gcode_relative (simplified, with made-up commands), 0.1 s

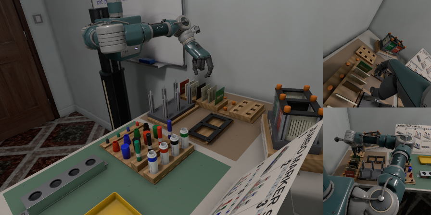R 544 58 170, -1 -1 -100, 100 0 -1, 42, tips 15 21 125, 24 79 126, 6 77 125, -10 40 66, -21 39 60. Base. Camera 1071 -715 490, -64 62 -46, 72 69 -8

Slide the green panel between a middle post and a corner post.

G91 G1 X18.7 Y8.2 Z-6.0 A0.0 B0.0 C0.5 S23.4
M100 (thumb) 0.0 2.8 0.0
M100 (index) 0.0 -4.1 0.0
M100 (middle) 0.0 -4.0 0.0
